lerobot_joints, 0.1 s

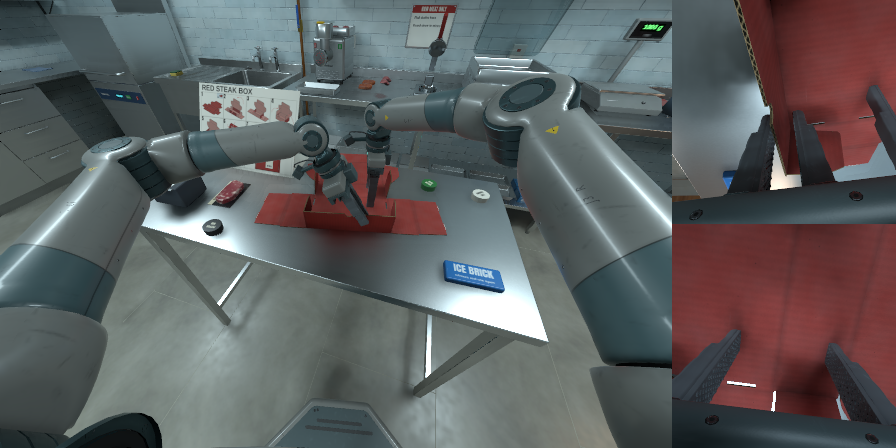R joints 104 5 -126 54 -56 72 -50, 762 -64 15, 0 1 -100, 100 -1 0, 94. L joints 89 27 -86 101 99 -65 -19, 592 -34 62, 0 -50 -86, 100 -1 0, 21. Torso joints 658. Base. Head 4 45. Camera 132 7 486, 71 5 -70, 8 -100 0
{"right_j1.pos": 104.2, "right_j2.pos": 5.0, "right_j3.pos": -126.1, "right_j4.pos": 54.0, "right_j5.pos": -56.4, "right_j6.pos": 71.9, "right_j7.pos": -50.2, "right_grip.pos": 74, "left_j1.pos": 88.6, "left_j2.pos": 27.5, "left_j3.pos": -86.1, "left_j4.pos": 101.1, "left_j5.pos": 98.7, "left_j6.pos": -64.5, "left_j7.pos": -18.6, "left_grip.pos": 16, "t1.pos": 657.8, "forward.pos": 0.0, "left.pos": 0.0, "turn_left.pos": 0.0, "pan.pos": 4.3, "tilt.pos": 44.7}

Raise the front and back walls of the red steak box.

{"right_j1.pos": 103.5, "right_j2.pos": 4.4, "right_j3.pos": -125.7, "right_j4.pos": 51.3, "right_j5.pos": -56.3, "right_j6.pos": 72.8, "right_j7.pos": -51.8, "right_grip.pos": 74, "left_j1.pos": 88.2, "left_j2.pos": 27.3, "left_j3.pos": -86.2, "left_j4.pos": 100.4, "left_j5.pos": 98.6, "left_j6.pos": -64.4, "left_j7.pos": -19.5, "left_grip.pos": 0, "t1.pos": 656.7, "forward.pos": 0.1, "left.pos": 0.0, "turn_left.pos": 0.0, "pan.pos": 4.3, "tilt.pos": 44.7}
